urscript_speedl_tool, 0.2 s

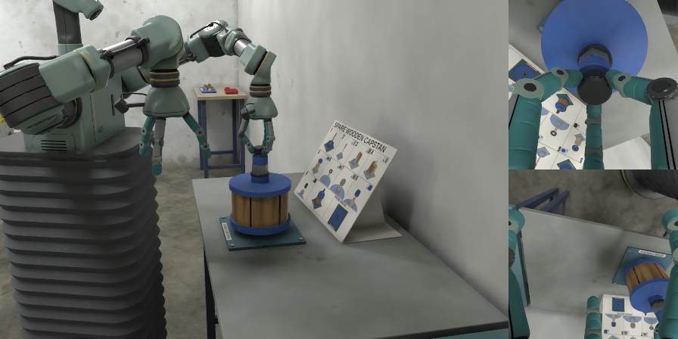R -180 272 951, 0 100 0, 12 0 99, 142, tips 0 -82 147, 71 41 147, -71 41 147. L 16 343 1279, 0 100 0, -100 0 -6, 27, tips 0 22 146, 18 -10 146, -19 -10 146. Base. Camera 599, 0 30 95, 100 0 0

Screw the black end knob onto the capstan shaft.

speedl(in_tool([0.000, 0.000, 0.000, 0.00, 0.00, 0.00]), a=5) # right
rq_move(0) # right
set_thumb([0.000, 0.000, 0.000]) # right
set_index([0.000, 0.000, 0.000]) # right
set_middle([0.000, 0.000, 0.000]) # right
speedl(in_tool([0.001, -0.001, 0.001, 0.01, -0.03, 1.99]), a=5) # left
rq_move(232) # left
set_thumb([0.000, 0.000, 0.000]) # left
set_index([0.000, 0.000, 0.000]) # left
set_middle([0.000, 0.000, 0.000]) # left
set_base([0.000, 0.000, 0.00])
